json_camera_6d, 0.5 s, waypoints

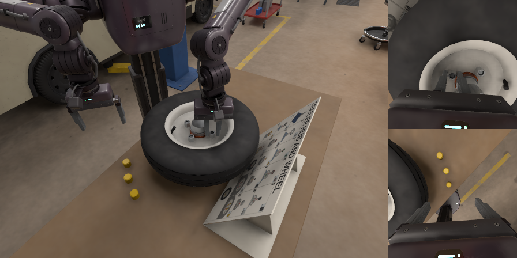R -278 -21 660, 4 69 72, -98 18 -12, 110. L 60 9 702, 4 71 70, -100 2 3, 23. Base. Camera 664, -4 -71 -71
{"right": {"position": [-0.278, -0.021, 0.660], "rotation": [0.211, 0.698, -0.684, -0.977, 0.179, -0.120], "gripper": 0.110}, "left": {"position": [0.060, 0.009, 0.702], "rotation": [-0.010, 0.705, -0.709, -0.999, 0.021, 0.035], "gripper": 0.023}, "base": [0.000, 0.000, 0.000]}

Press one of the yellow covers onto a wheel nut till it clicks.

{"right": {"position": [-0.278, -0.020, 0.660], "rotation": [0.211, 0.698, -0.684, -0.977, 0.178, -0.120], "gripper": 0.110}, "left": {"position": [0.062, -0.022, 0.676], "rotation": [-0.010, 0.705, -0.709, -0.999, 0.016, 0.030], "gripper": 0.028}, "base": [0.000, 0.000, 0.000]}
